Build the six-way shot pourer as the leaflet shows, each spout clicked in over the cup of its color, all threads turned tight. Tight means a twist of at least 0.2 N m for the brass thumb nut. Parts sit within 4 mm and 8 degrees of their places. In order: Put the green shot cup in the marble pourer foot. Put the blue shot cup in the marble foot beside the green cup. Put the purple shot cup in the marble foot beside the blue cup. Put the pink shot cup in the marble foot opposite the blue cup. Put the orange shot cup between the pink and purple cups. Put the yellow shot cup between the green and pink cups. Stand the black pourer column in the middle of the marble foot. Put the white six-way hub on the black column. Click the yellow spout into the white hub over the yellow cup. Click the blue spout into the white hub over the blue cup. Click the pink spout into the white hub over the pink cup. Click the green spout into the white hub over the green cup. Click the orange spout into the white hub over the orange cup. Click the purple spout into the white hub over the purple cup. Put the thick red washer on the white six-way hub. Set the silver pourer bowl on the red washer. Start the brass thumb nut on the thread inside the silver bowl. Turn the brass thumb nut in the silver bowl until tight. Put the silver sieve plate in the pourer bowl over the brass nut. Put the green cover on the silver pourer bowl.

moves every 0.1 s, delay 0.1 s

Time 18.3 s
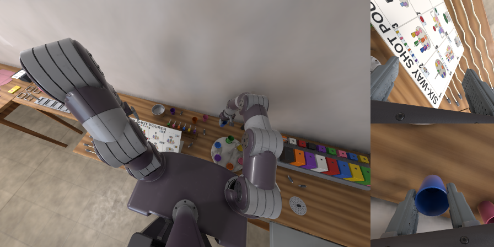C561 R573712359500600501402501478043e566599317 L423652329500600500417500444094e448541292

R485485450
R485487450
R485488452
R486489454
R489491460
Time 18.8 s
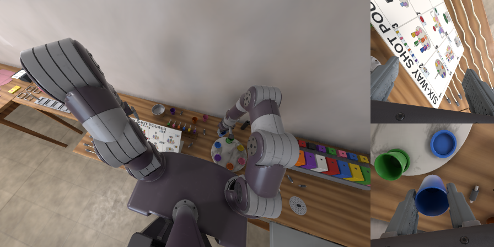C561 R565704335500600501402500478043e562581310 L424652330500600500417500444094e448541292

R491493468
R495496481
R498498492
hold
hold
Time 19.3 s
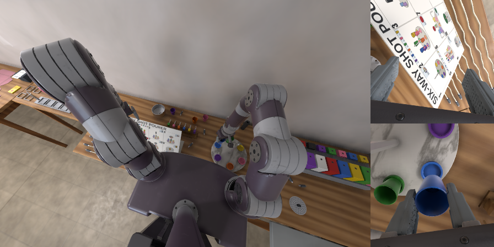C561 R561701322500600500402500478043e559576306 L424652330500600500417500444094e448541293

R501512499501500500500
R502523498501500499500
R502525499
R501522499501500499500
R501519499
